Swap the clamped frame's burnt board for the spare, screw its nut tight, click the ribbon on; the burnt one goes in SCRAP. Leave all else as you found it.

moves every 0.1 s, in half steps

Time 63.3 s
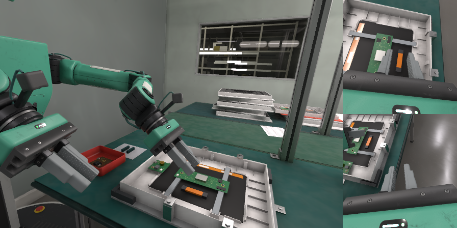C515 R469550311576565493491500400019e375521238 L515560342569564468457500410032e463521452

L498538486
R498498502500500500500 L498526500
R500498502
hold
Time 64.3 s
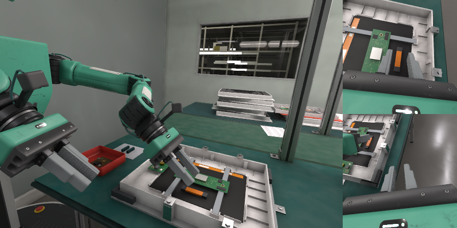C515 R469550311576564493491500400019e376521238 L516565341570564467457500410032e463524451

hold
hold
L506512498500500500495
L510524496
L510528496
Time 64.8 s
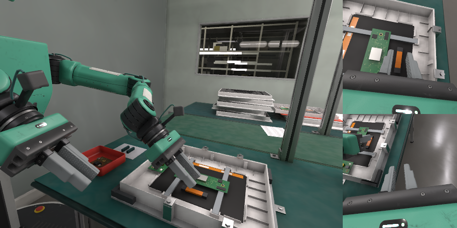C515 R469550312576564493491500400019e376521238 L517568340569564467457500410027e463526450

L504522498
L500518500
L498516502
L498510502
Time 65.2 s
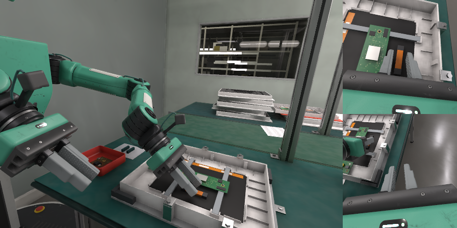C515 R469550312576564493491500400019e376521238 L518572340569564467457500410027e462528449

hold
hold
L498498502500500500473
hold
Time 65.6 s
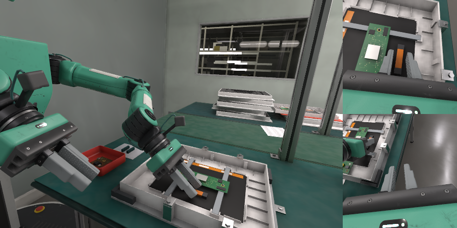C515 R469550312576564493491500400019e376521238 L518573340569564467457500410021e462529449

hold
hold
L500494502
L500476502
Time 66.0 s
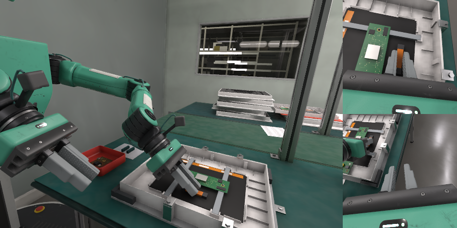C515 R469550312576564493491500400019e376521238 L518573340569564467457500410012e462529449

L496458504e504474504
L485454518
L473462533
L458480553
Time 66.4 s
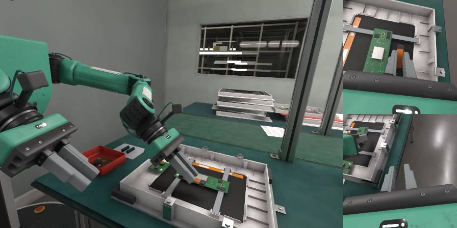C515 R469550312576564493491500400019e376521238 L516566342569564467457500410012e463524453

L446490562
L442498566
L448502560
L465516539e495506536
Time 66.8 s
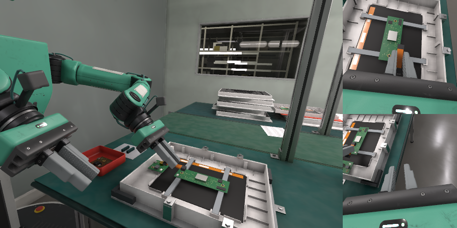C515 R469550312576564493491500400019e376521238 L504564356570564467457500410012e462525467

L481526519
L494520508
L498508504
hold
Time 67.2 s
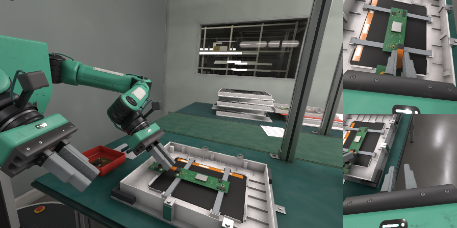C515 R469550312576564493491500400019e376521238 L502568358569564467457500410012e462526469

L498498502
L498500502
L498506502
L498512502
L498512502
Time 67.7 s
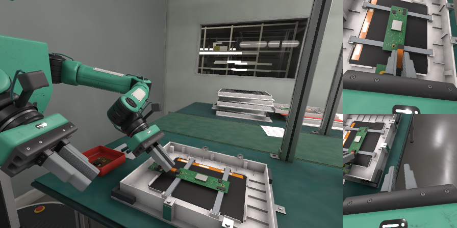C515 R469550312576564493491500400019e376521238 L502569358569564467457500410012e461527469

L498512502
L498514502502500502500
L498520504502500504500
L498528502
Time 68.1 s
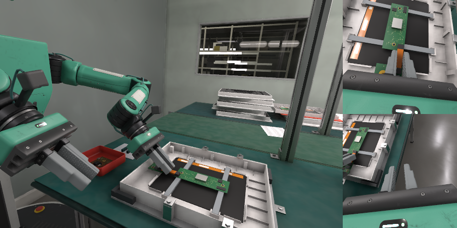C515 R468550312576564493491500400019e376521238 L502571358570564467457500410012e461528469

L498540504504500506500
L498546504504500508500
L496552504506500510500
L496554504
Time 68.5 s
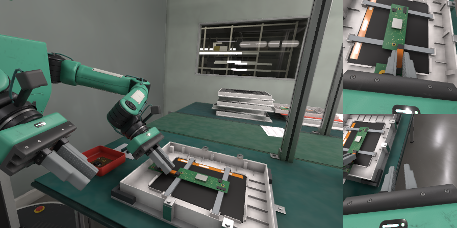C515 R468550312577564493491500400019e376521238 L502571358570563467457500410013e461529468

hold
hold
hold
L498528502502500506500
L498510502502500504500e502494498
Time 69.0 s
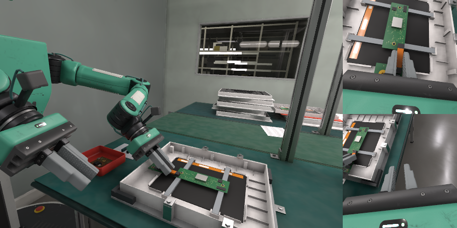C515 R468550312576564493491500400019e376521238 L502572358570564467457500410013e461529469

L498502502502500502500
L498496502500500502500
L498494502
hold
